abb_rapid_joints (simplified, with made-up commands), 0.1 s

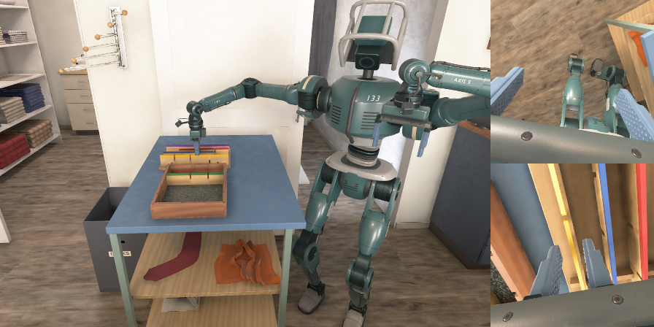R joints 84 93 -96 76 -86 78 32, 328 -645 81, 1 1 -100, -76 -65 -1, 26. L joints 132 54 -103 117 121 -98 62, 356 216 324, 0 0 -100, 0 -100 0, 110. Torso joints 398. Base. Camera 1282 389 650, -72 -56 -41, -62 79 1
T_ROB_R: MoveAbsJ [83.7,93.2,-96.3,76.2,-86.0,77.5,32.0], v10, fine, tool0;
T_ROB_R: g_MoveTo 26.1;
T_ROB_L: MoveAbsJ [131.6,54.0,-103.5,116.5,120.6,-97.8,61.9], v10, fine, tool0;
T_ROB_L: g_MoveTo 110.0;
Set_torso [398.5];
Set_base [0.0,0.0,0.0];

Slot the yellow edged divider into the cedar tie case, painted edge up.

T_ROB_R: MoveAbsJ [81.8,92.1,-97.7,74.7,-84.8,74.3,31.3], v100, fine, tool0;
